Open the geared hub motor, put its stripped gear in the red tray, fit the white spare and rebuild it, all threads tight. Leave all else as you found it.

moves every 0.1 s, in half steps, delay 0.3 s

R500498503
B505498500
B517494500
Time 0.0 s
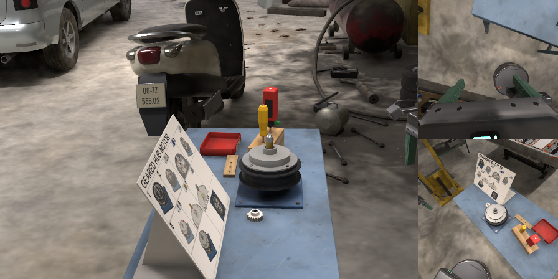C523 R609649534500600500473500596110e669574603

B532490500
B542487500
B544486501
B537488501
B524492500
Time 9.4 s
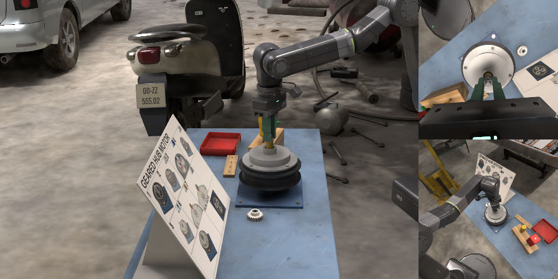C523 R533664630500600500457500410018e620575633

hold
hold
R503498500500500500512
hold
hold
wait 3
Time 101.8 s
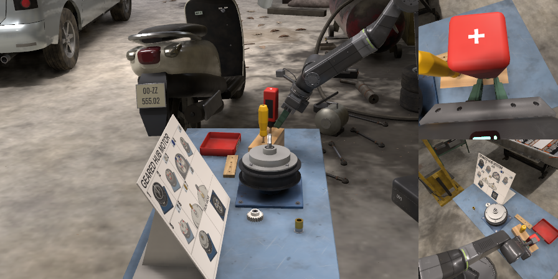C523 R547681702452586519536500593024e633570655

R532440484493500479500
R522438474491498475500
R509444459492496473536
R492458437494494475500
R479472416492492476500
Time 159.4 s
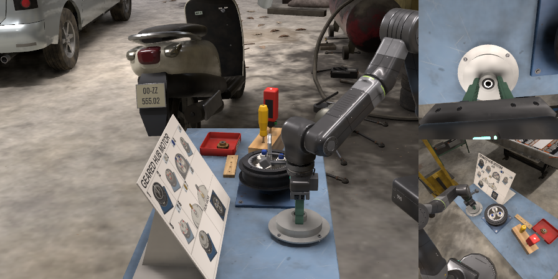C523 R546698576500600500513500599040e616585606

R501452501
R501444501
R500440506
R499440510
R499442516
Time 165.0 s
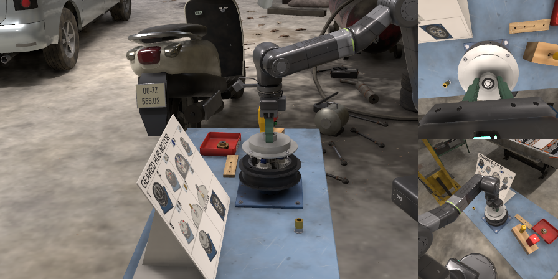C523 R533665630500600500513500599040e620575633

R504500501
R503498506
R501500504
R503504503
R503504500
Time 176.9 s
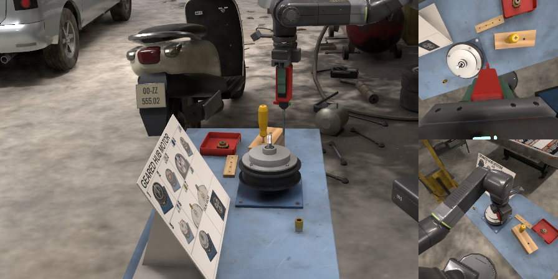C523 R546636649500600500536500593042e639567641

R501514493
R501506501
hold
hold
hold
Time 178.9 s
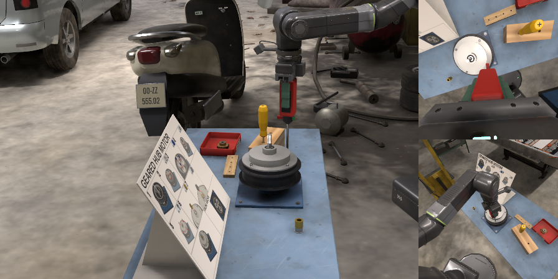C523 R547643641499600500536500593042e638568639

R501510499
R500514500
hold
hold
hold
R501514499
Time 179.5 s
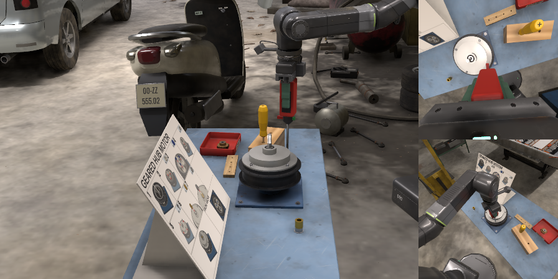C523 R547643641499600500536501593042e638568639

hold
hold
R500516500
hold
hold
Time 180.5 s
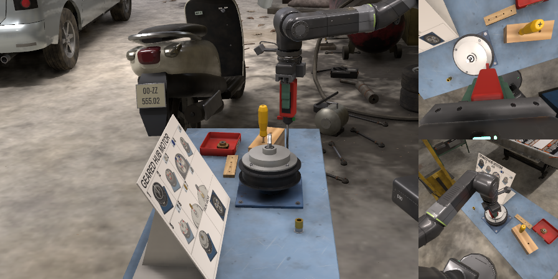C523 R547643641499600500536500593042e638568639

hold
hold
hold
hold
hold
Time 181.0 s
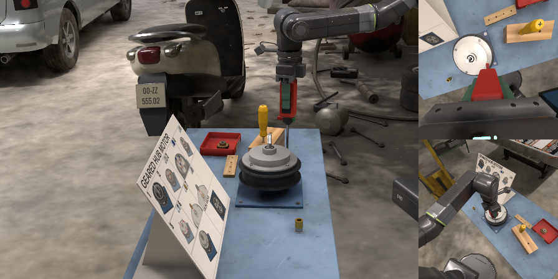C523 R547644641499600500536500593042e638568639

R501514501
hold
R501514501499506499500
hold
hold
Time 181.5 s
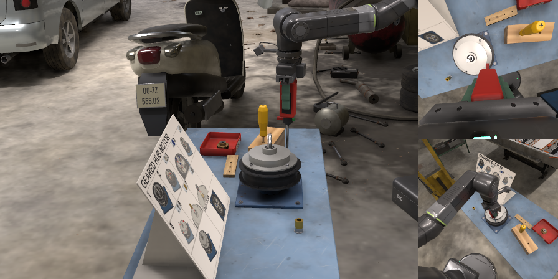C523 R547644641499600500534500594042e638568639

hold
R501496501
R500478500
R501458501
R501440499
R500440486
R491486469
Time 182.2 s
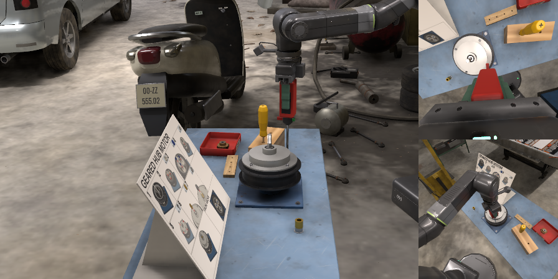C523 R547644641500600500535500594042e638568639

R478500445
R469496426
R455496426
R439498439
R423500462
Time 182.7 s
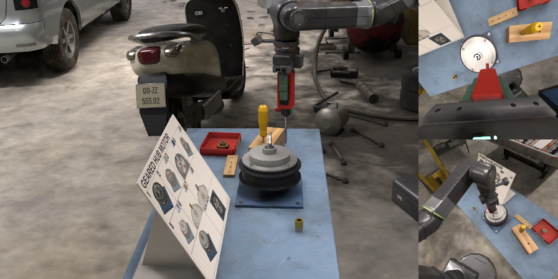C523 R544635635500600500537500593042e636568637

R418504479
R432512490
R455518495
R479518499
R494514500
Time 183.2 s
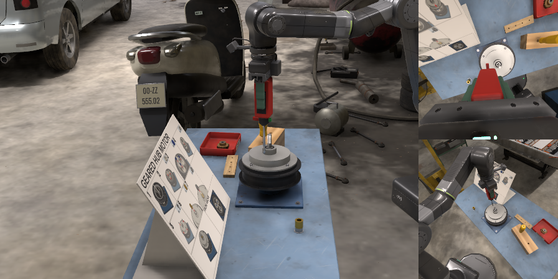C523 R523636620500600500537500593042e614579629

R503510500
R503508500
R503510500
R503510500
R503504500
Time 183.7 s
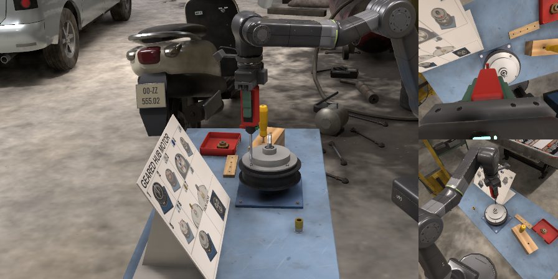C523 R519641619500600500537500593042e611581628

hold
hold
R503506500
R503510500
R503512500
R500516500
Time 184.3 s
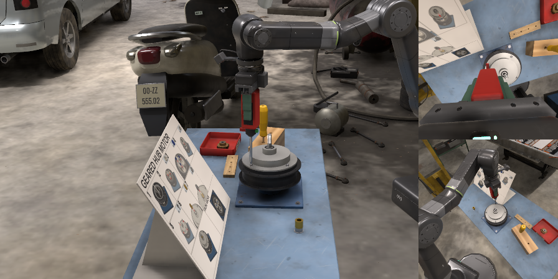C523 R519643619499600500537500593042e612581628

hold
hold
hold
R503516500
hold
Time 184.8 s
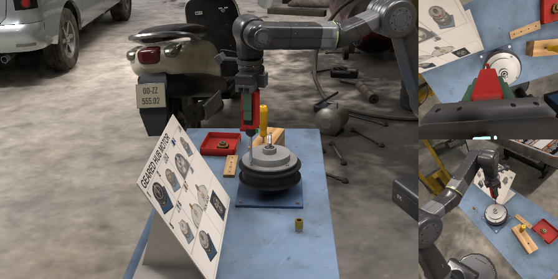C523 R519643619499600500537500593042e611581628

R500518500
hold
hold
hold
hold
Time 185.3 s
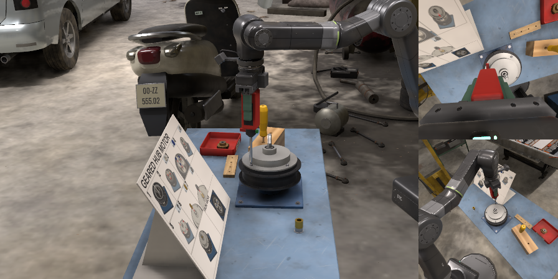C523 R519643619499600500537500593042e611581628

hold
R503518500
hold
hold
R500518500
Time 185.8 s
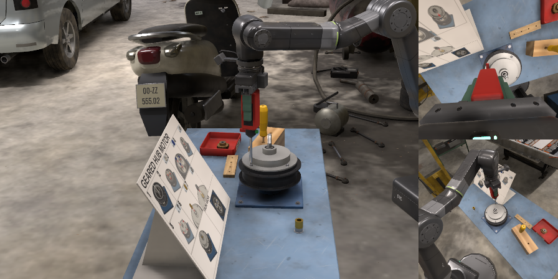C523 R519643619499600500537500593042e611581628

hold
hold
hold
hold
R501514499501500499490
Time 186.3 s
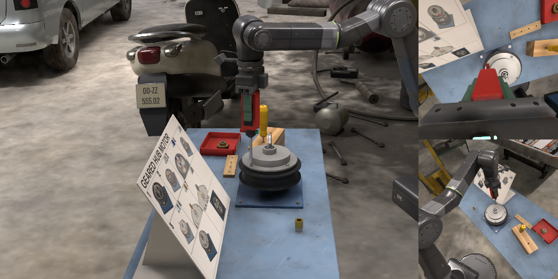C523 R519643619499600500537500593042e611581628

R501514499501500499490
R501514501499502499490
R501514501499502499500
hold
hold
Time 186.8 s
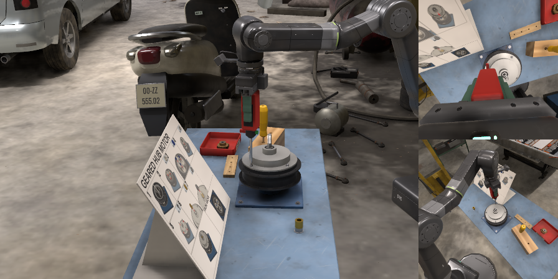C523 R519644619499600500536500593042e611581628

hold
hold
R501496501
R501478501
R501458501
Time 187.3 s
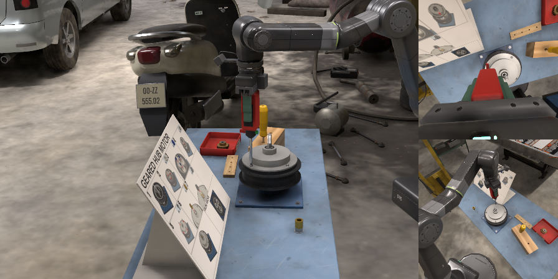C523 R519644619499600500535500594042e611581628

R506440500
R520436500
R510492501500500500500
hold
hold
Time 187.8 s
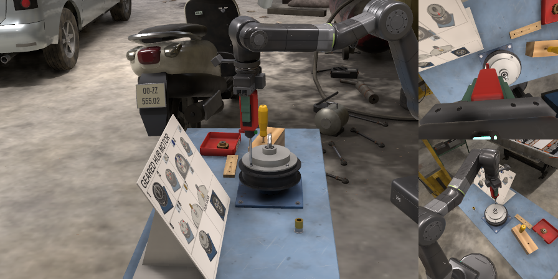C523 R520637619500600500536500593042e613580629

hold
hold
R503496500
R501492499
R503490500
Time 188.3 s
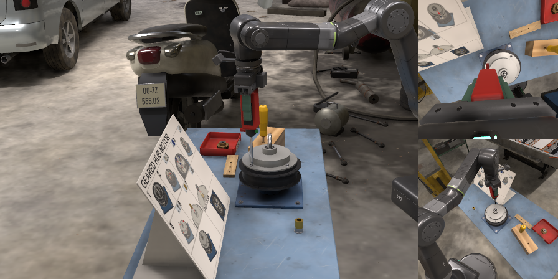C523 R519643619502600500535499594042e610581628

R503490500
hold
hold
hold
R504490501500500503500
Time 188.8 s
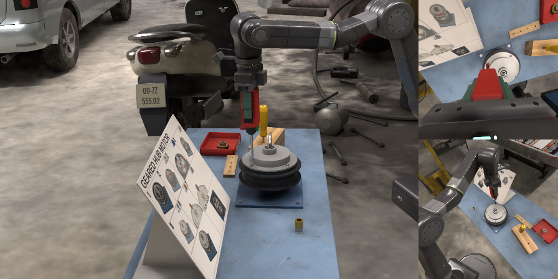C523 R519641619502600500535499594042e610582628

R507482501
R520474500500502503500
R534474497
R556478493499502501500
R575486492
R583494491
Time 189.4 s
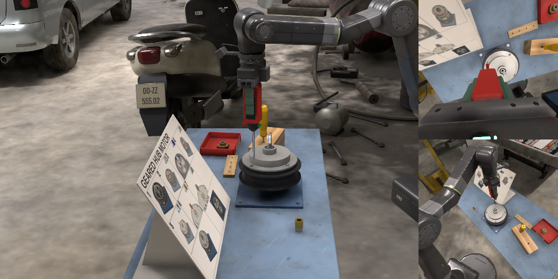C523 R522638619500600500536500593042e613580628

R579502490
R558512492
R537518496
R518516498
R506510500
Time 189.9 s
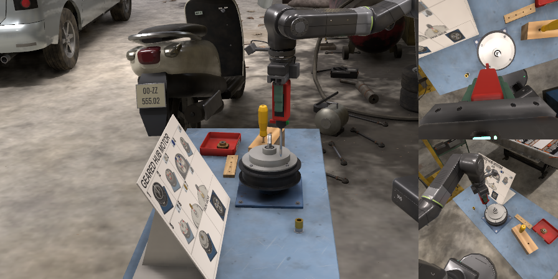C523 R541637617499600500536500593042e631571631

R501504501
hold
hold
R503496500
hold
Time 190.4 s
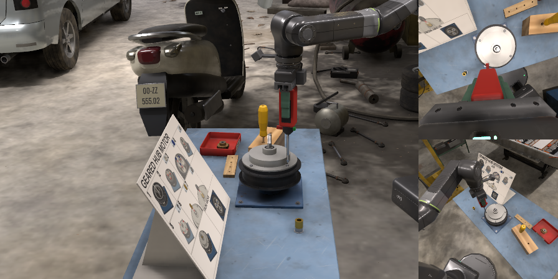C523 R544641616500600500536500593042e635569632

R501500501
R501504501
R501508501
R501510501
R503506500
hold
R503504500500500500500
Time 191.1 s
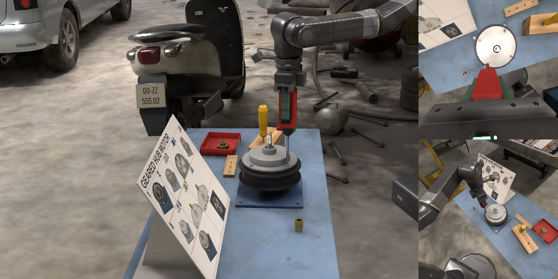C523 R544642616500600500536500593042e634570632

hold
hold
hold
hold
hold
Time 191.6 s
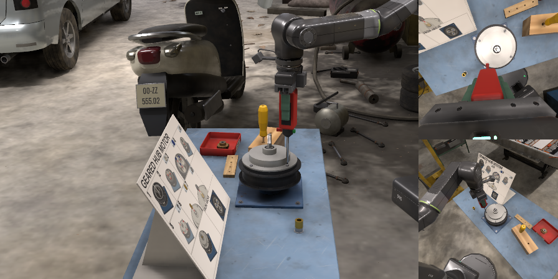C523 R544643616499600500536500593042e634569632

hold
hold
hold
hold
hold
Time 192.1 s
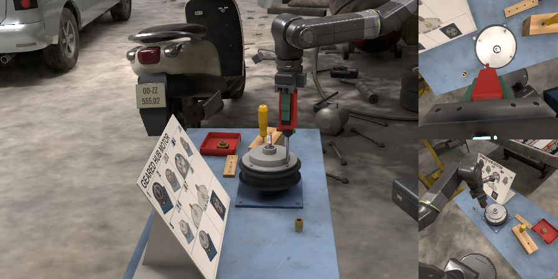C523 R544643616499600500536500593042e634569632

hold
hold
hold
hold
R500506500
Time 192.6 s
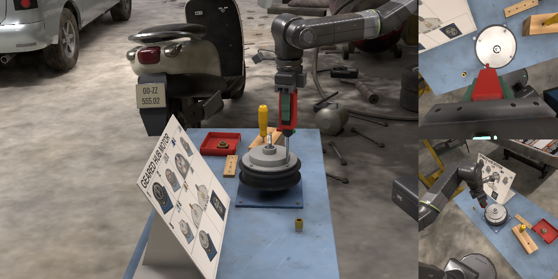C523 R544643616499600500536500593042e634569632

R500510500
R501512501
R503516500
hold
R500516500
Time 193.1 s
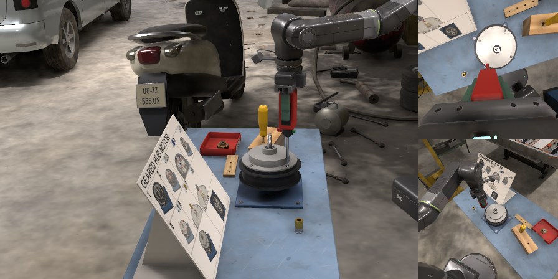C523 R544643616499600500536500593042e634569632

hold
R500516500
hold
hold
R500516500
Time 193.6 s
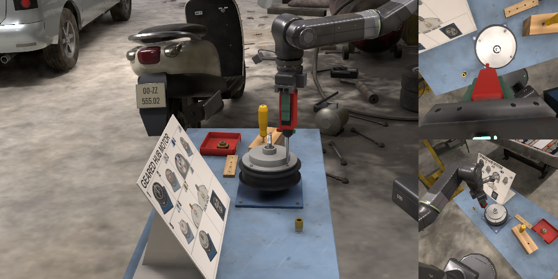C523 R544643616499600500536500593042e634570632

hold
R500516500
hold
R500516500
hold
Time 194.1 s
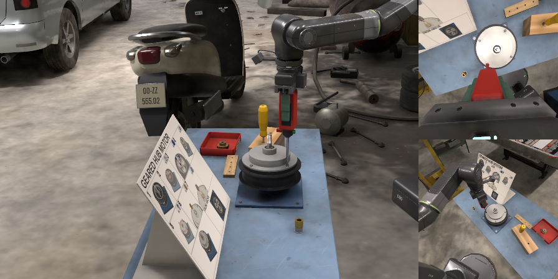C523 R544643616499600500536500593042e634570632

R500516500
hold
R500516500
hold
hold
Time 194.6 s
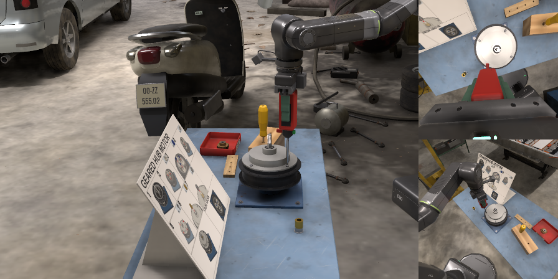C523 R544643616499600500536500593042e634570632

hold
hold
hold
hold
hold
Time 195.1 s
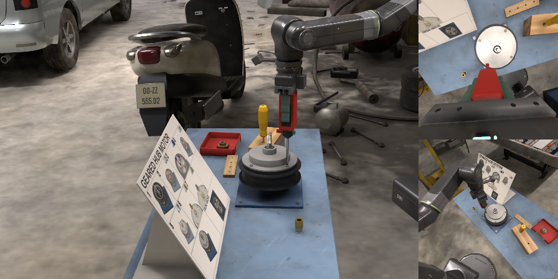C523 R544644616499600500536500593042e634570632

hold
hold
hold
R501504501
R501494501
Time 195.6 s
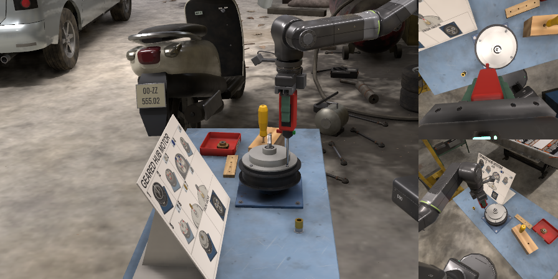C523 R544644616499600500534500594042e634570632

R501484501
R503472500
R503456500
R501440501
R490436507
R476464513
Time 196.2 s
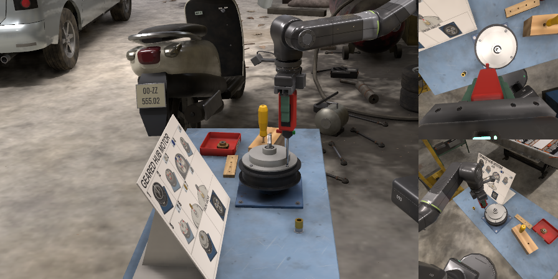C523 R544644616500600500535500594042e634570632

R444504521
R426504531
R429498551
R445496566
R465498580
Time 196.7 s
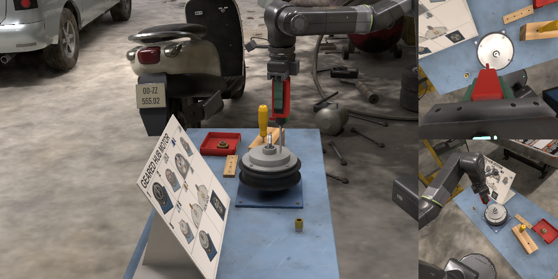C523 R535635620500600500536500593042e625573631

R479504585
R490512571
R497518550
R500518523
R502516507
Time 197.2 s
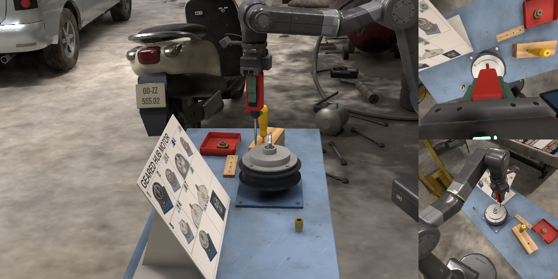C523 R523636638500600500536500593042e616577636

R503512500
R503508500
R504508499
R503510497
R501506499
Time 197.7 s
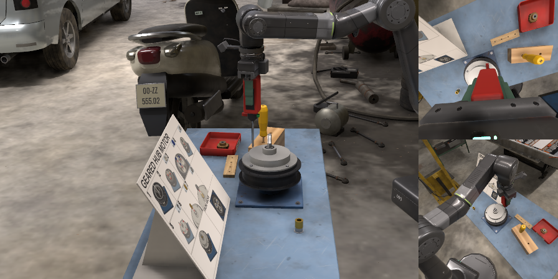C523 R522641644500600500536500593042e615578638

hold
hold
R503504500
R503508500
R503512500
R501514499
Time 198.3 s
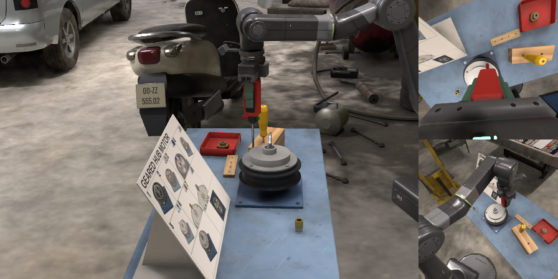C523 R522643644500600500536500593042e614578638

hold
R500514500
hold
R500516500
hold
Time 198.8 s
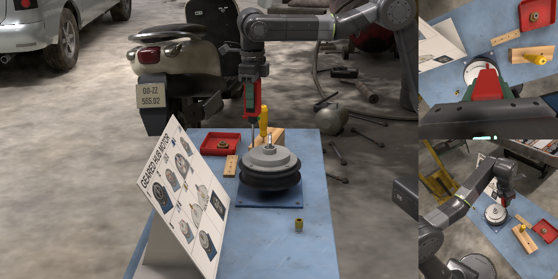C523 R522643644499600500536500593042e615578638

hold
hold
hold
R501516499
hold
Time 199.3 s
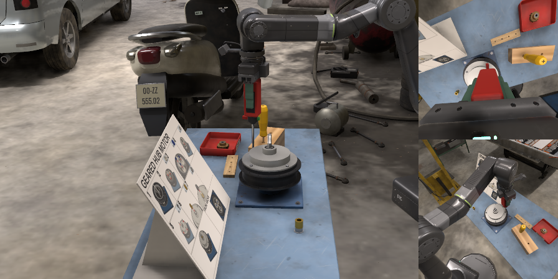C523 R522643644499600500536500593042e614578638

hold
R500516500
hold
hold
hold
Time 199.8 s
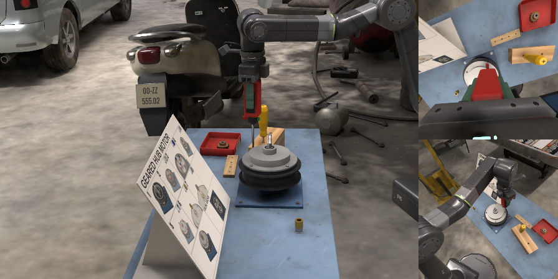C523 R522643644499600500536500593042e614578638

hold
hold
hold
hold
hold
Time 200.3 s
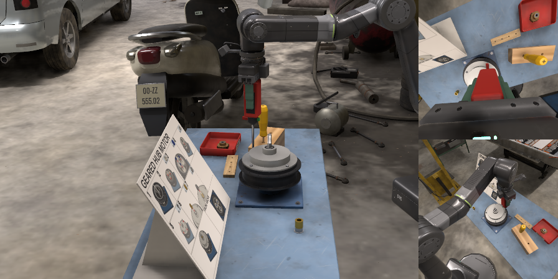C523 R522644644499600500536500593042e614578638

hold
hold
hold
hold
hold
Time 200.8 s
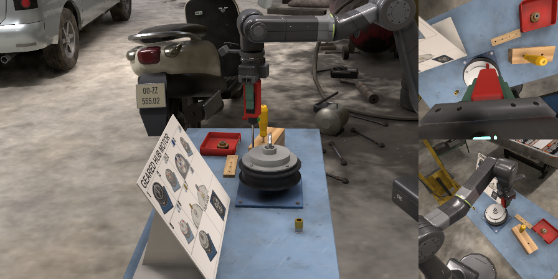C523 R522644644499600500535500594042e614578638

hold
hold
R501504501
R501494501
R503484500
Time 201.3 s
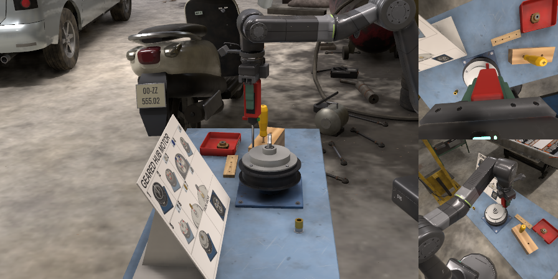C523 R522644644499600500534500594042e614578638

R503472500
R503456500
R506440500
R509428503
R517434505
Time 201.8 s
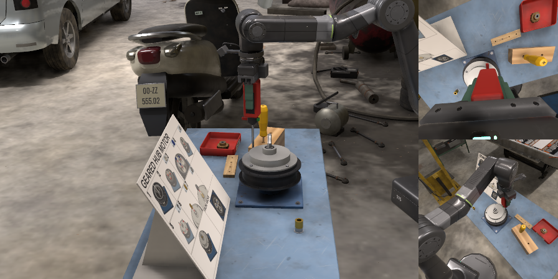C523 R522644644500600500535500594042e615578638

R527488515
R543498530
R567500551
R578510566
R574516579
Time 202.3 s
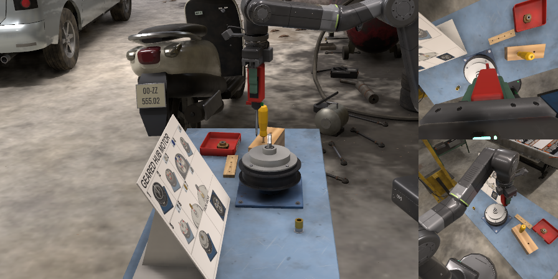C523 R526633647499600500536500593042e618576639

R561516587
R546516594
R530518601
R512516603
R498518603
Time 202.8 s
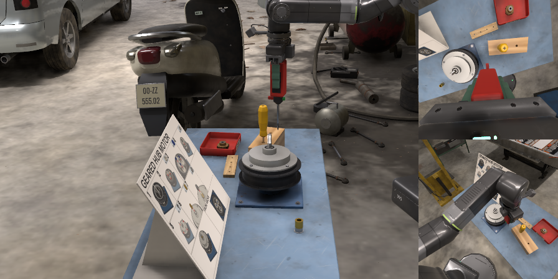C523 R544637668499600500536501593042e633569646

R485526599
R478534590
R477540567
R484540543
R492530520
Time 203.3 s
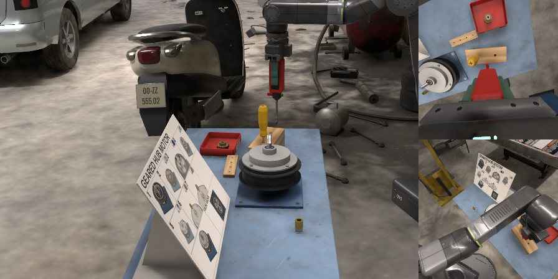C523 R543645698500600499536501593042e625573657

R499518504
R503506497
hold
hold
R501496499
